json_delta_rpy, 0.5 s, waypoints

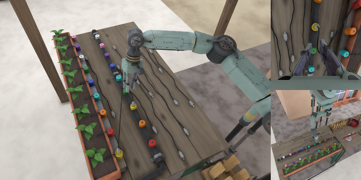R 657 -466 121, 20 17 -96, 97 8 22, 25. Base. Camera 886 98 841, -26 -57 -78, -91 42 0

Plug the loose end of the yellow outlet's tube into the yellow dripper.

{"arm": {"position": {"x": 9.5, "y": 18.7, "z": 37.6}, "rotation": {"roll": -0.3, "pitch": 0.3, "yaw": -1.6}, "grip": 0.20}, "base": {"forward": -0.1, "left": -0.1, "turn_left": 0.0}}
